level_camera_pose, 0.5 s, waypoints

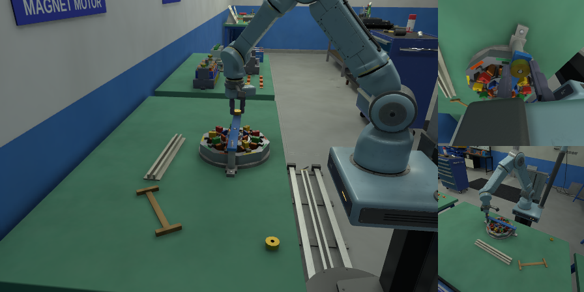R 55 395 1131, 0 100 0, 92 0 40, 28. Base. Camera 498, 0 43 90, 100 -1 0
R514599533500600500592500540028 B500500500

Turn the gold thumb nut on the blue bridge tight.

R515599537500600500575500434000
